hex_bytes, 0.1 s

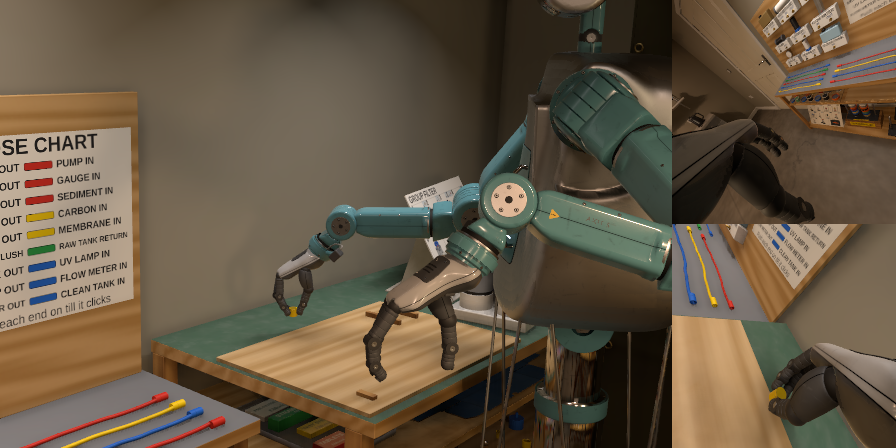R -74 581 1825, 3 100 0, -98 2 18, 9, tips 15 35 124, 24 59 125, 6 58 125. L 106 381 996, 0 100 0, 94 0 34, 77, tips 15 -1 124, 24 -93 126, 7 -93 126. Base. Camera 658, 1 21 98, 100 -3 0

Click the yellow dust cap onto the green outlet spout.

7C87C56E68407FA800FFF8008147F3800800800800800800800800800800800800332800800800800800800800800800800800800
